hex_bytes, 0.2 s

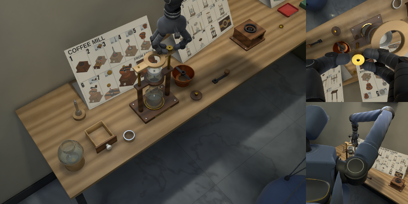R 69 965 975, -1 100 0, -98 -1 -17, 25, tips 0 -25 158, 15 23 160, -15 22 160. Base. Camera 2059, 0 81 59, 100 0 0

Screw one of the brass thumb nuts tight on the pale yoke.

7F98078038037FC34DD108008008008008008008008127FE800800800
